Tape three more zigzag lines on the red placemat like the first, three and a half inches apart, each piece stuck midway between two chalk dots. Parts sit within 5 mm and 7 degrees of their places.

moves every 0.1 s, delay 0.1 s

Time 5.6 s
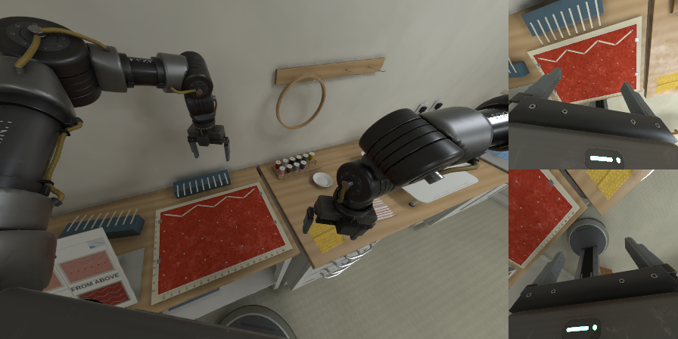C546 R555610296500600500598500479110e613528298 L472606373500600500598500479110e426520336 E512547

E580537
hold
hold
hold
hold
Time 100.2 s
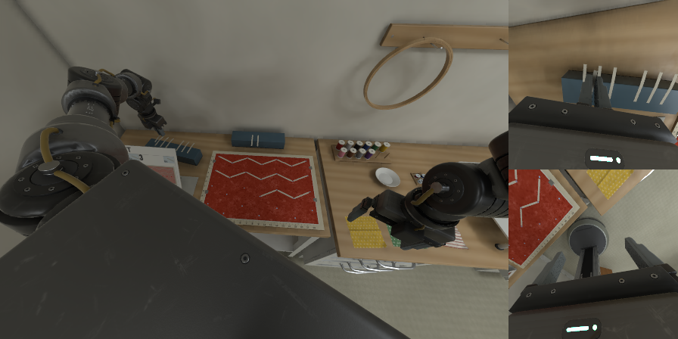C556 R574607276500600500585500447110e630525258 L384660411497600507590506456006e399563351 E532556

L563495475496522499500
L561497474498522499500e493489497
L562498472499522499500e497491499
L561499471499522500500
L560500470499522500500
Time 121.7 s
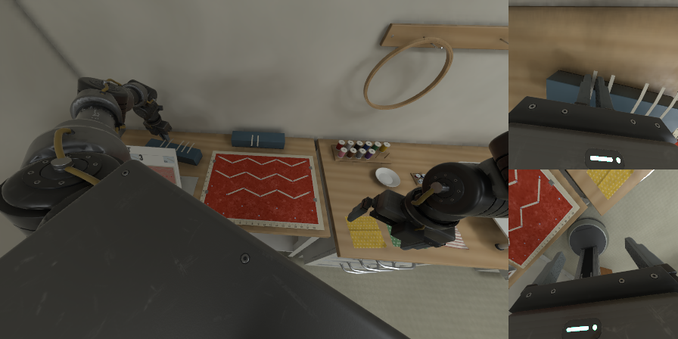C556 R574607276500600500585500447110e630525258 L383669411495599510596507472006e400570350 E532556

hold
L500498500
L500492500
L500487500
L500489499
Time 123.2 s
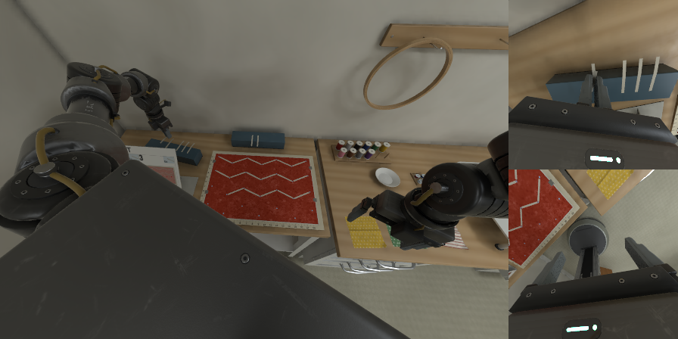C556 R574607276500600500585500447110e630525258 L391660408499600502577502437006e400563351 E532556

L525496489499536500500
L526496489499537500500
L526497489499537500500
L526497489500536500500
L525498488500536500500
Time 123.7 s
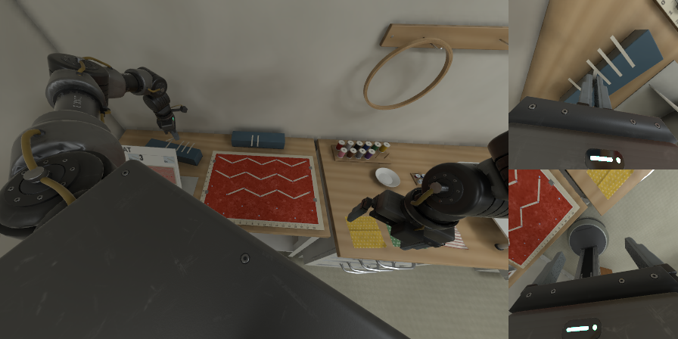C556 R574607276500600500585500447110e630525258 L405658403500600500523500403006e397557350 E532556

L524498488500536500500
L523499487500537500500
L523499487500537499500
L524500487499537499500
L523499487499536500500
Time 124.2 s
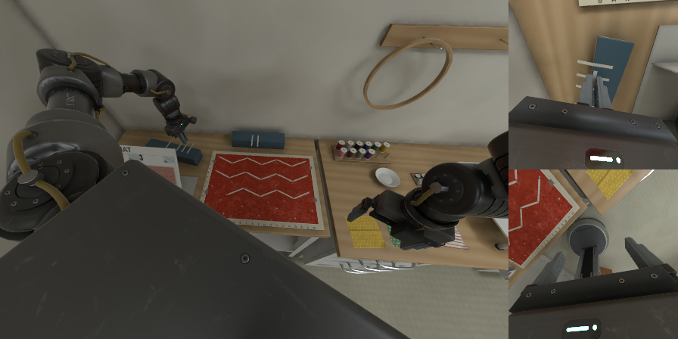C556 R574607276500600500585500447110e630525258 L416658397500600501466501406006e395554349 E532556

L523499486500536500500
L522500485500536500500
L521501484500537500500
L521501485500537500500
L520501484500536500500
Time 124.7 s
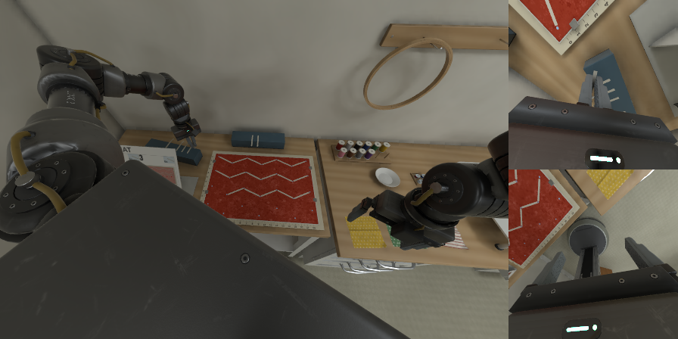C556 R574607276500600500585500447110e630525258 L428658389500600500413500451006e396553350 E532556

L520501483500537500500e501505501
L519501482500537500500
L518502482499536499500
L518502482499536499500
L518503480500536500500
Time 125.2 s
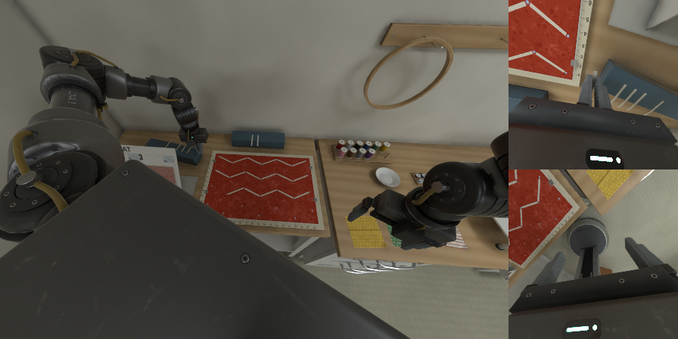C556 R574607276500600500585500447110e630525258 L438658380500600500401500514006e397554350 E532556

L517503480500537500500
L516503479500537500500
L515503479500536500500e504505502
L514504477500536500500
L514504477500536500500
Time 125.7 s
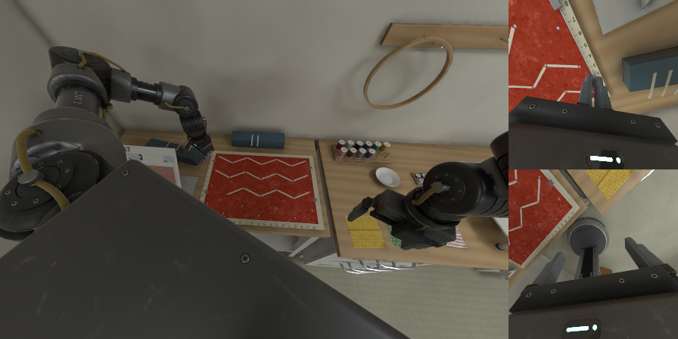C556 R574607276500600500585500447110e630525258 L446660370500600500429500571006e399554352 E532556

L513505476499537500500
L512505475499537500500
L511506474500536499500
L510507473500536499500
L509508472500537500500
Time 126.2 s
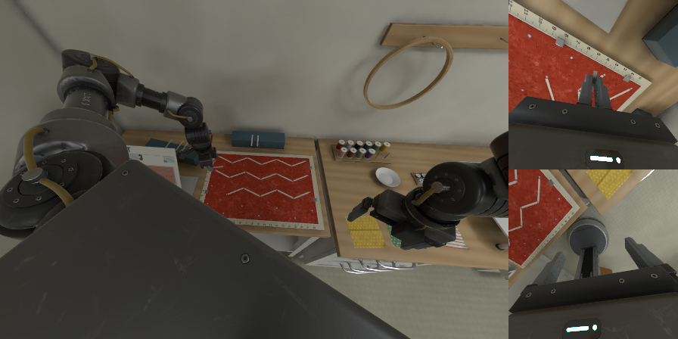C556 R574607276500600500585500447110e630525258 L452662357500600500486500599006e402557353 E532556

L509510472500537500500
L508512472500535500500
L507515475499530500500
L504516480499523500500
L502513489500513500500
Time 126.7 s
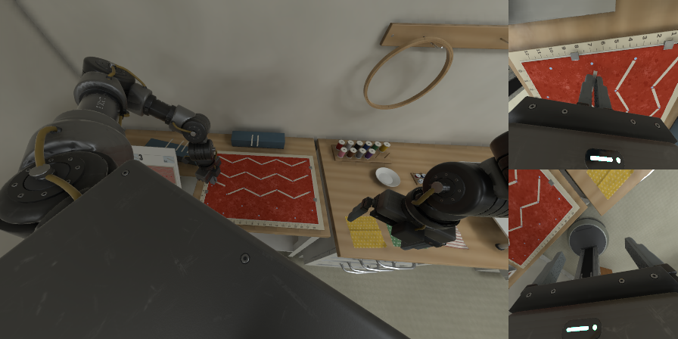C556 R574607276500600500585500447110e630525258 L456669344499600500544501590006e407562355 E532556

L500508496
L500503499500501500500
hold
hold
hold
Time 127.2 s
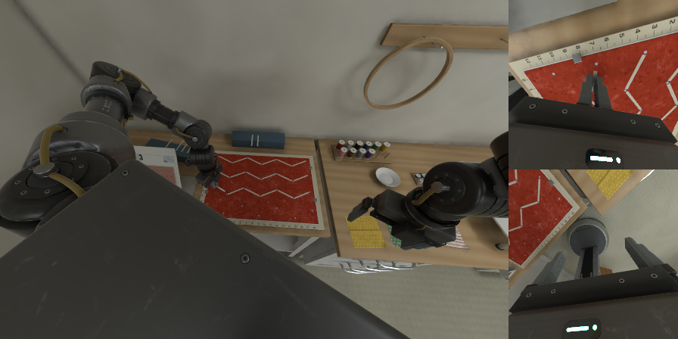C556 R574607276500600500585500447110e630525258 L456672342499600500551501586006e409564356 E532556

L501508500
L501516500500499499500
L501516500
L500510500500500499510
L500504500
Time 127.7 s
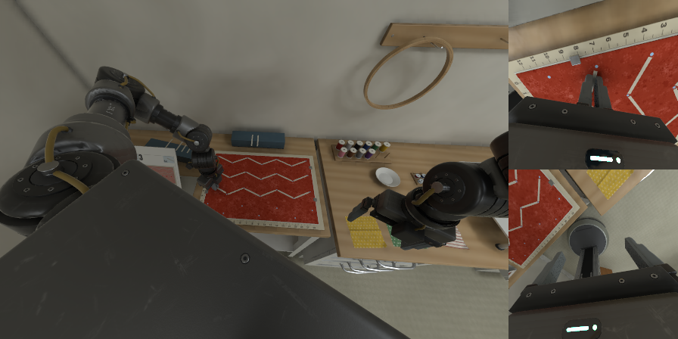C556 R574607276500600500585500447110e630525258 L457677342500600500551500586006e410567356 E532556

hold
hold
L500499500
L500495502501500501500
L500491505502500501500
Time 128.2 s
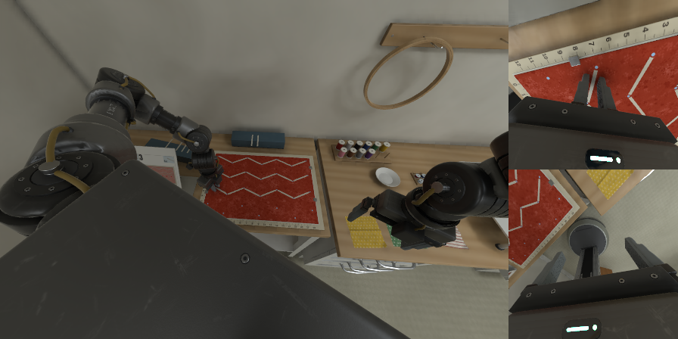C556 R574607276500600500585500447110e630525258 L456677342500600500551500586016e410568355 E532556

L501494508503500501500
L501502509503500500500
L502508506
L501510503
L500507501500500499500
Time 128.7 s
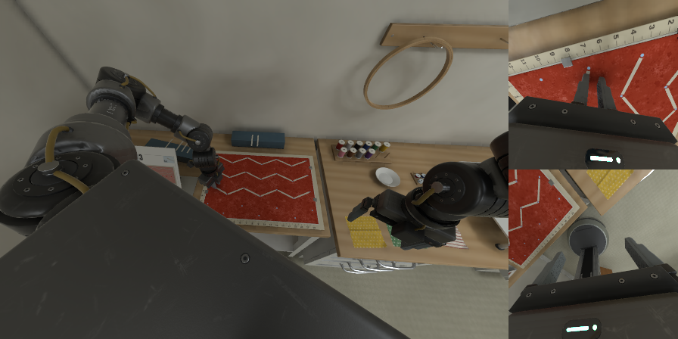C556 R574607276500600500585500447110e630525258 L457677345500600503551497586017e410568356 E532556

L500504500499500498500
L500503500498500497500
L500503500498500497500
L500503500499500497500
hold
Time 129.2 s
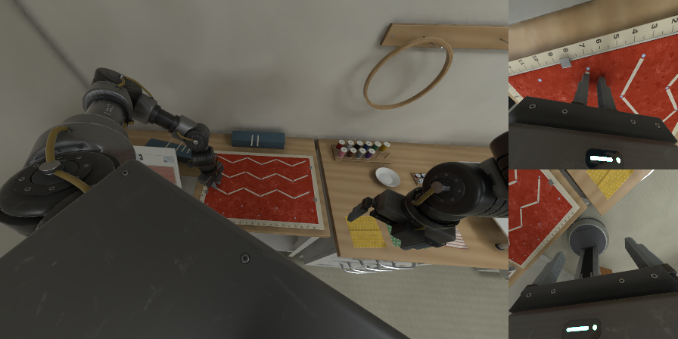C556 R574607276500600500585500447110e630525258 L457677346503600501551497586017e408568355 E532556

L500499500
L503495498
L514495492
L523499486
L519504488500500501500
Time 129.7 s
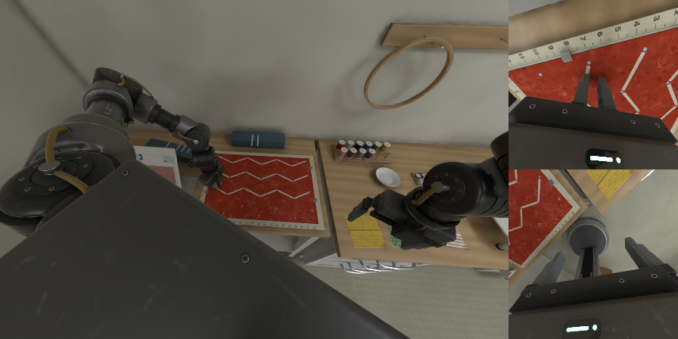C556 R574607276500600500585500447110e631525258 L461676343505600501551497586016e409568355 E532556

L508507495
L501506500500500501500
L500503500501500501500
L499503501502500502500
L500502501502500503500
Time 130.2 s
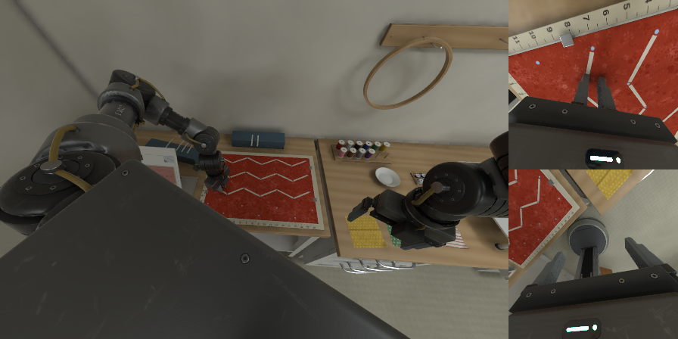C555 R574607276500600500585500447110e630525258 L464677342502600502551497586016e416570358 E532556

L500499500
L501496499501500501500
L506496496
L511498493
L510503494
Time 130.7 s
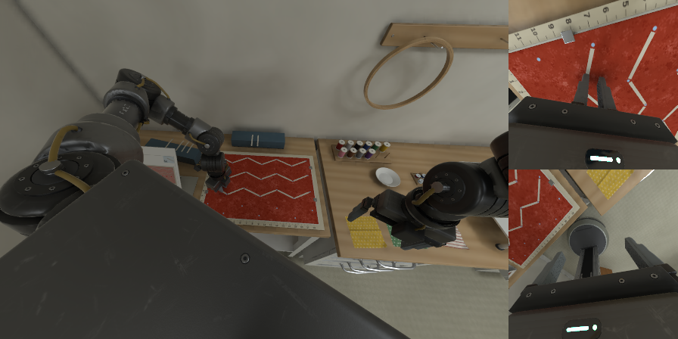C556 R574607276500600500585500447110e630525258 L466676340500600504551497586016e419570359 E532556

L505507497499500500500
hold
L500503500500500499500
hold
hold
